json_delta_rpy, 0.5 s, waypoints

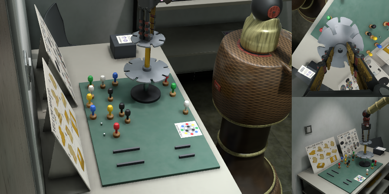R 536 -25 314, 0 0 -100, 77 64 0, 36. Base. Camera 1054 1434 1146, -27 -76 -60, -95 31 4

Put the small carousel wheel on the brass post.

{"arm": {"position": {"x": -0.6, "y": 0.6, "z": -12.1}, "grip": 0.21}, "base": {"forward": 0.1, "left": 0.1, "turn_left": 0.0}}
